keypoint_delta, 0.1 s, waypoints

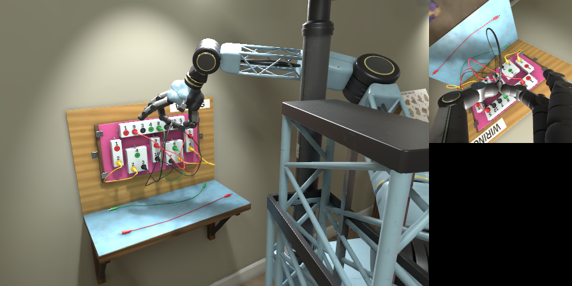R -154 225 976, -48 80 34, -86 -50 -4, 4, tips 0 -16 159, 30 96 176, 0 11 161, -30 94 176. Base. Camera 1342, 0 29 96, 100 1 0

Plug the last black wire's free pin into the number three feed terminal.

R484518544437466475452464469t500517489i500500500m500475482r500500500 B500500500
